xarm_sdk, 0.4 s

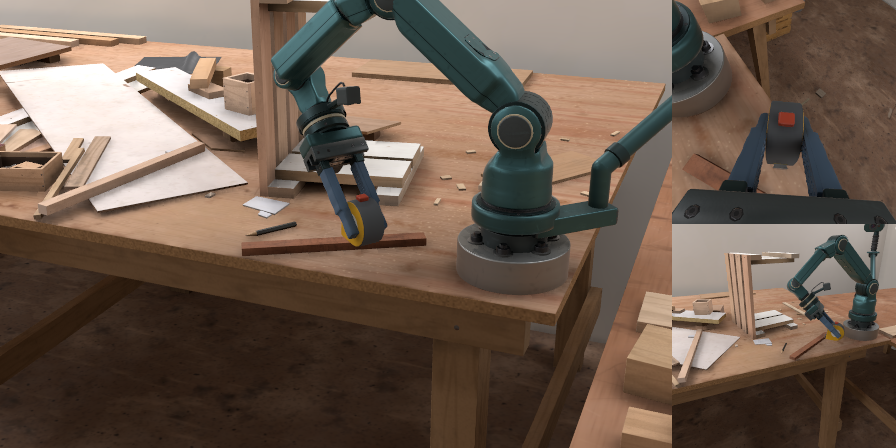R 73 182 69, -71 -10 -70, -13 99 -1, 32. Camera -987 625 548, 86 -33 -38, -36 -93 -2
arm.set_servo_cartesian([72.9, 182.4, 68.8, -179.2, -45.4, -173.2])
arm.set_gripper_position(338)

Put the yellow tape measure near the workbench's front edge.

arm.set_servo_cartesian([112.8, 208.3, 72.7, -179.8, -38.6, -192.3])
arm.set_gripper_position(228)
